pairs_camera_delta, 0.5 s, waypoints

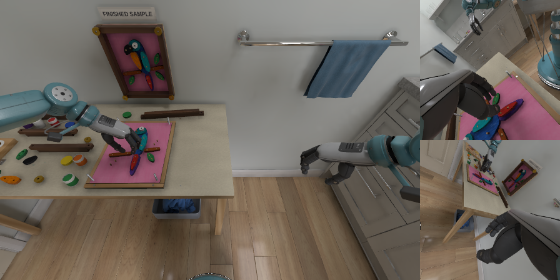R 290 93 465, 0 66 75, -77 -48 42, 44, tips 15 17 125, 23 75 125, 6 76 126. L -275 32 577, 4 67 74, -100 7 -2, 20, tips 15 -29 124, 24 -64 125, 6 -65 125. Base. Head 0 49. Camera 555, 0 -66 -75

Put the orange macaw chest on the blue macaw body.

R: position x=+0 y=+0 z=+0 thumb thumb_x=+0 thumb_y=+0 thumb_z=+0 index index_x=+0 index_y=-1 index_z=+0 middle middle_x=+0 middle_y=+0 middle_z=+0 | L: position x=+0 y=+0 z=+0 rotation rx=+0.0 ry=+0.1 rz=+0.0 grip=+1 thumb thumb_x=-1 thumb_y=+0 thumb_z=+0 index index_x=+0 index_y=+0 index_z=+0 middle middle_x=+0 middle_y=+1 middle_z=+0 | base forward=+4 left=+18 turn_left=+0.5 | head pan=-0.1 tilt=+0.0
